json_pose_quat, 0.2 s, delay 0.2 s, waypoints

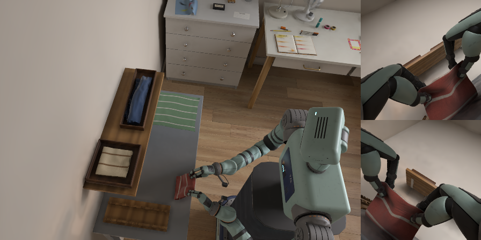R 468 -45 871, 83 34 -44, 45 6 89, 1, tips 12 27 106, 17 40 105, 3 42 107. L 470 36 872, 82 -37 -43, -44 8 -90, 0, tips 13 -29 106, 18 -40 105, 2 -39 106. Base. Camera 515 457 2111, 3 -55 -83, -99 -11 4
{"right": {"position": [0.468, -0.045, 0.871], "rotation": [0.271, 0.511, 0.677, 0.455], "gripper": 0.001, "thumb": [0.012, 0.027, 0.106], "index": [0.017, 0.040, 0.105], "middle": [0.003, 0.042, 0.107]}, "left": {"position": [0.470, 0.036, 0.872], "rotation": [0.265, -0.494, 0.687, -0.462], "gripper": 0.000, "thumb": [0.013, -0.029, 0.106], "index": [0.018, -0.040, 0.105], "middle": [0.002, -0.039, 0.106]}, "base": [0.000, 0.000, 0.000]}

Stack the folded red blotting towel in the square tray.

{"right": {"position": [0.480, -0.044, 0.905], "rotation": [0.286, 0.501, 0.671, 0.466], "gripper": 0.000, "thumb": [0.015, 0.049, 0.098], "index": [0.016, 0.028, 0.100], "middle": [0.004, 0.034, 0.103]}, "left": {"position": [0.482, 0.038, 0.906], "rotation": [0.275, -0.487, 0.681, -0.472], "thumb": [0.015, -0.050, 0.098], "index": [0.016, -0.027, 0.099], "middle": [0.004, -0.032, 0.102]}}
